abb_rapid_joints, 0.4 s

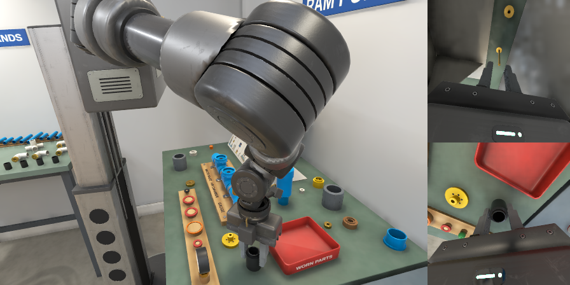R joints 73 57 -122 118 -50 -29 -87, 325 -372 34, 0 0 -100, 78 -63 0, 35. L joints 90 -2 -127 48 -60 24 61, 649 119 145, 0 0 -100, 99 10 0, 26. Torso joints 854. Base. Camera 216 -767 491, 8 92 -38, 99 -11 -6
T_ROB_R: MoveAbsJ [73.0,56.9,-122.4,118.0,-50.5,-28.6,-87.3], vmax, fine, tool0;
T_ROB_R: g_MoveTo 34.9;
T_ROB_L: MoveAbsJ [89.6,-1.5,-127.4,47.7,-60.5,23.8,61.4], vmax, fine, tool0;
T_ROB_L: g_MoveTo 25.6;
Set_torso [853.6];
Set_base [0.0,0.0,0.0];

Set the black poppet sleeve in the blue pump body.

T_ROB_R: MoveAbsJ [79.4,49.1,-122.6,127.8,-60.0,-29.5,-68.0], vmax, fine, tool0;
T_ROB_R: g_MoveTo 32.2;
T_ROB_L: MoveAbsJ [89.6,-1.4,-127.4,47.6,-60.3,23.7,61.3], vmax, fine, tool0;
Set_base [0.1,0.0,0.0];
